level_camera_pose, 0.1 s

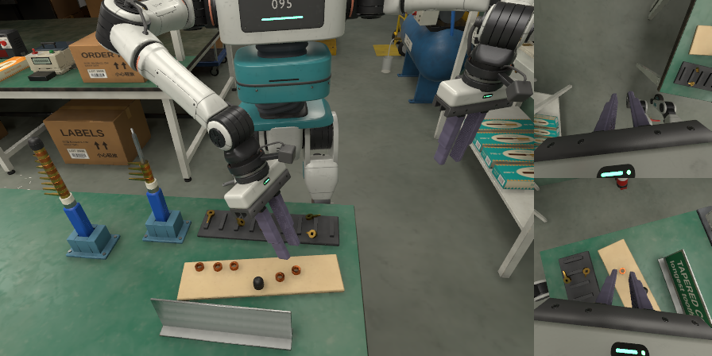R 9 514 437, 34 92 -22, -55 0 -84, 28. L 351 413 574, -3 99 10, -98 0 -22, 26. Base. Camera 590, -4 62 79, 100 6 0
R502628359534592478445500416028 L588603394497599510402500478026 B500500500

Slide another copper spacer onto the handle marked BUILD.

R505632358
